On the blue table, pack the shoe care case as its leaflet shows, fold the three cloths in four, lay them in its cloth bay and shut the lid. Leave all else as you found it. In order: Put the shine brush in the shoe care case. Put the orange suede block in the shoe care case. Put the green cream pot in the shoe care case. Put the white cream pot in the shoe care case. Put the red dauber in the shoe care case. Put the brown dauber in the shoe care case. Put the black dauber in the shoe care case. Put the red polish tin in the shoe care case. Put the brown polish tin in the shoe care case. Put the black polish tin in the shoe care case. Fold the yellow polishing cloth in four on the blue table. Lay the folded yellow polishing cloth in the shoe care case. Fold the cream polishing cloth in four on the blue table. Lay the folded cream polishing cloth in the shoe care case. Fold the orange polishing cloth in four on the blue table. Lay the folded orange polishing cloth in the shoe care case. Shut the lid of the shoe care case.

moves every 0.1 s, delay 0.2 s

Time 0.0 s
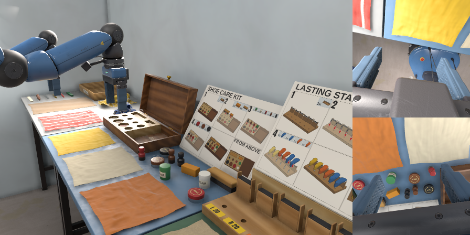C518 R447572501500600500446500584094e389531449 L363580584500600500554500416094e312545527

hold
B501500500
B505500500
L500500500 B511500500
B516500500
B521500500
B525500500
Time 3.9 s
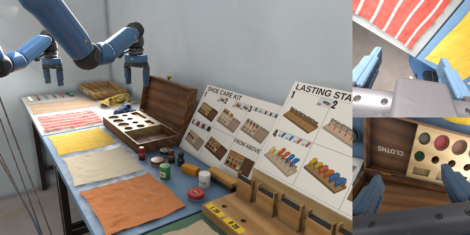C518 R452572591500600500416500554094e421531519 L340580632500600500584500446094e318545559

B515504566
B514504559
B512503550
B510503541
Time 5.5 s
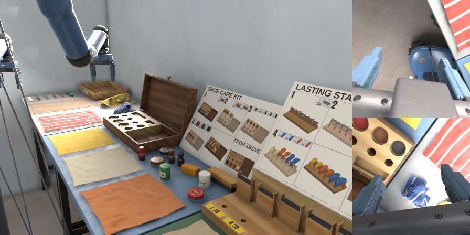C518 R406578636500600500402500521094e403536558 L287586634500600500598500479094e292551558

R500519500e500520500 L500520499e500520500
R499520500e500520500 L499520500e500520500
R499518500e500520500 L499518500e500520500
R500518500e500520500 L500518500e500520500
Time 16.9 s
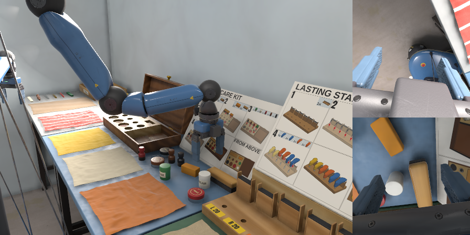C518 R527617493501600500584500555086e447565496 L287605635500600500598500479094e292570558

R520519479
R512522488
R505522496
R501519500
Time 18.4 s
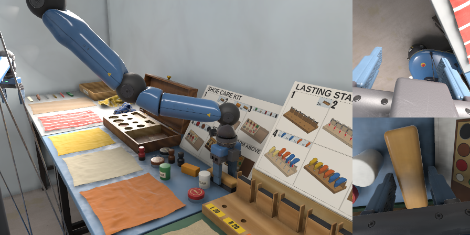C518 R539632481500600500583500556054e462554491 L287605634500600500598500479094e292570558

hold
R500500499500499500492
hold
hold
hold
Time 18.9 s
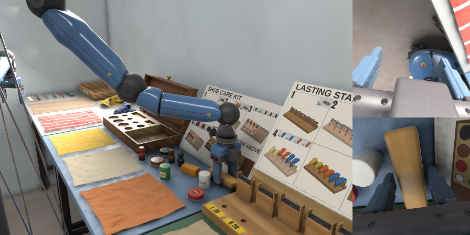C518 R539632481500600500582500557054e462554491 L287605635500600500598500479094e292570558

R500499500500500500492
hold
R500500500500500500492
hold
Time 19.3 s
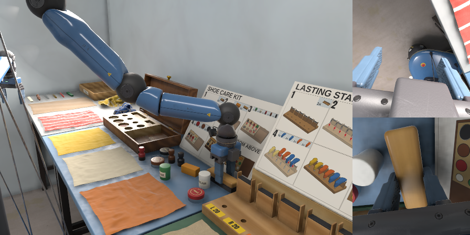C518 R539632481500600500582500557040e462554491 L287605634500600500598500479094e292570558

hold
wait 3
R499487500
R498474501500501500500
R494468507
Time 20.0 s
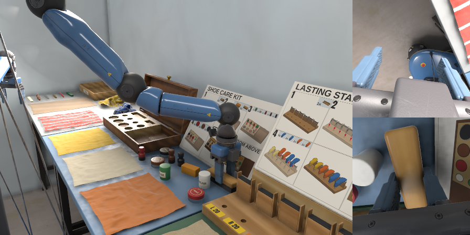C518 R539632481500600500582500557039e462554491 L287605634500600500598500479094e292570558

R487469514
R480476524500500500500
R475485531
R473492535
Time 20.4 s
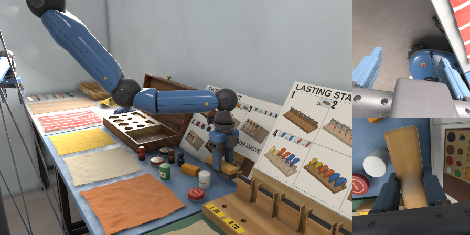C518 R536620484500600500583500556039e456559493 L287605634500600500598500479094e292570558

R473495537
R473498537
R474499537501501500500
R474500538
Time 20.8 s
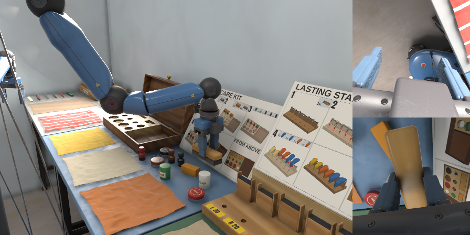C518 R525615499500600499583500556039e445566499 L287605635500600500598500479094e292570558

R474500538
R475500537
R475500537
R475500538
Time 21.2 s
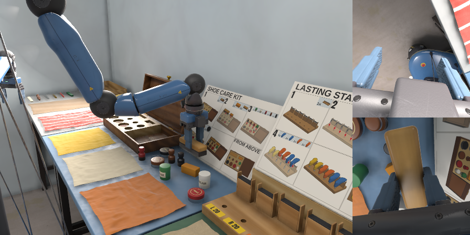C518 R513615516501600500583499555039e435571504 L287605634500600500598500479094e292570558

R475500538500501500500
R474500537
R475499537
R475500538
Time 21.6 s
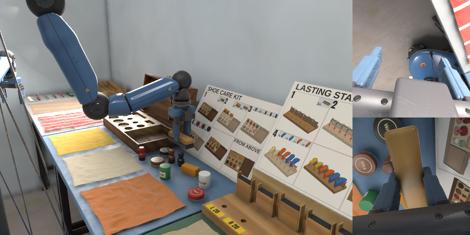C518 R502615532501600500584500555039e428574508 L287605634500600500598500479094e292570558

R475500538
R475499537
R475499538501501500500
R476500538
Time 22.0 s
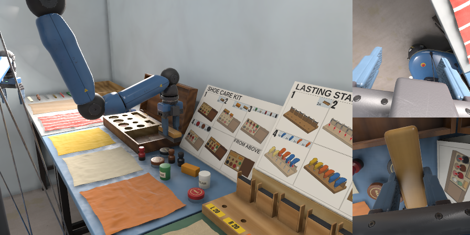C518 R491615549501600499584500555039e423575511 L287605635500600500598500479094e292570558

R476500538
R477499539
R478499539500501501500
R478499539
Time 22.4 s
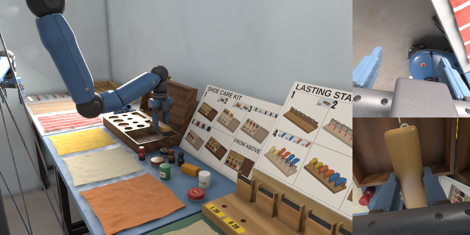C518 R480615566501600500584499554039e420574516 L287605634500600500598500479094e292570558

R478500540
R479500540501500500500
R480500540
R480499541
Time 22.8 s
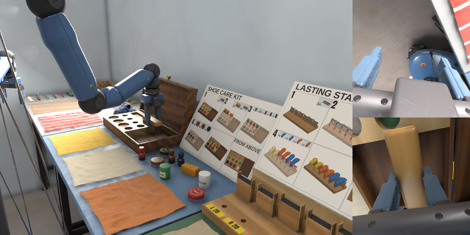C518 R470615584500600499585500553039e421572524 L287605635500600500598500479094e292570558

R481499541501501500500
R482500541
R482500541
R482500541
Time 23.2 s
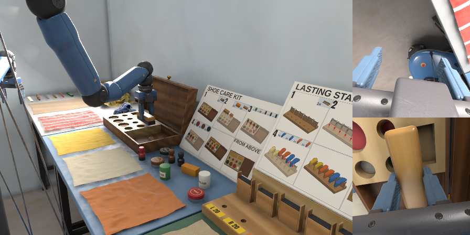C518 R462615602500600500585500552039e421568534 L287605635500600500598500479094e292570558

R483501541
R486503539
R489504536
R492504530
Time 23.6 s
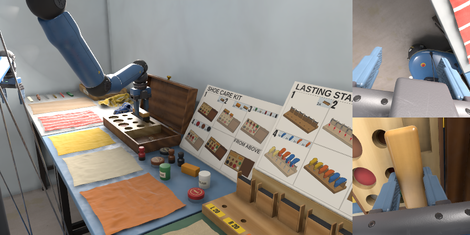C518 R454616620500600500585500552039e421561547 L287605635500600500598500479094e292570558

R495504524
R497503518
R497502514
R498501507
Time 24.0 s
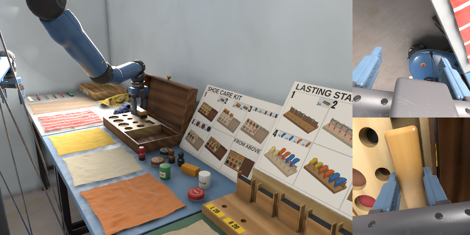C518 R450618634500600500585500552039e422551559 L287605635500600500598500479094e292570558

hold
hold
hold
R500499500
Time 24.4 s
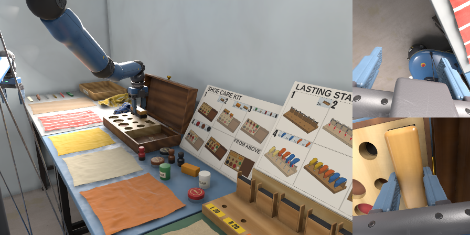C518 R449619638500600500585500552039e423547563 L287605635500600500598500479094e292570558

hold
R499501499
R499503498499500500500
R500504499
R500504500
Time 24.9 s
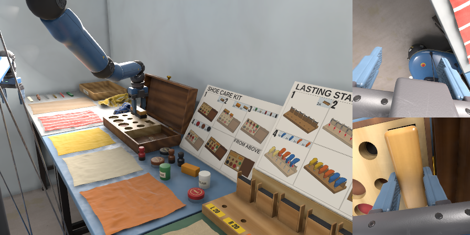C518 R449620637500600500585500552039e423547563 L287605635500600500598500479094e292570558

R500504499
R500504500
R500504500
R500504500
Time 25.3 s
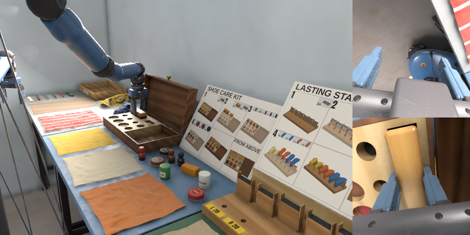C518 R449622637500600499585500552039e423547563 L287605635500600500598500479094e292570558

R500504500
R500504500
R500506500
R500500500
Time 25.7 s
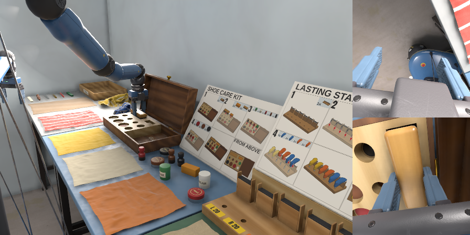C518 R449623637500600500585500552039e423546564 L287605634500600500598500479094e292570558

hold
R500500501
hold
hold
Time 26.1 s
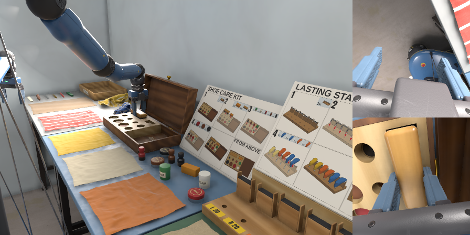C518 R449623637500600500585500552039e423546564 L287605635500600500598500479094e292570558

hold
R500500500500500500510
R500500500500500500509
hold
hold
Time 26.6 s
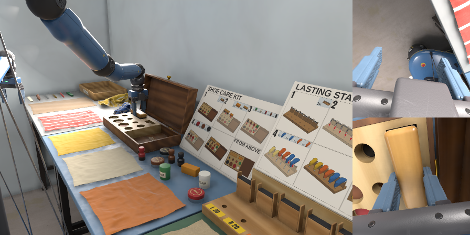C518 R449623637500600500585500552039e423546564 L287605634500600500598500479094e292570558

hold
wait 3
R500500498
hold
hold
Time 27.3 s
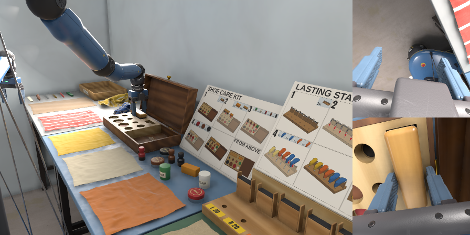C518 R449623637500600500585500552048e423546564 L287605635500600500598500479094e292570558

R500499500
hold
R500497500
R500487498
R501478494
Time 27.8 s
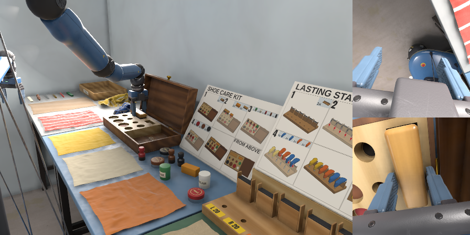C518 R449623637500600500585500552048e423546564 L287605635500600500598500479094e292570558

R505481479501499500500
R509488465501497500500
R512495457500496500500
R515498456499497500500
